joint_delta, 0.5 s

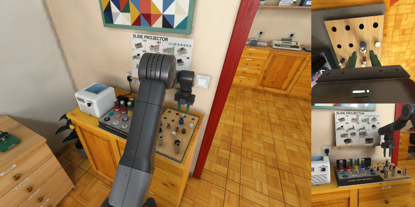R joints 40 53 56 0 71 10, 506 -462 126, 0 0 -100, -76 -65 0, 40. Torso joints 480. Base. Camera -87 -36 689, 75 -31 -58, -38 -92 0

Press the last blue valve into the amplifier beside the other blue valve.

R500514510498475501500 B500500500
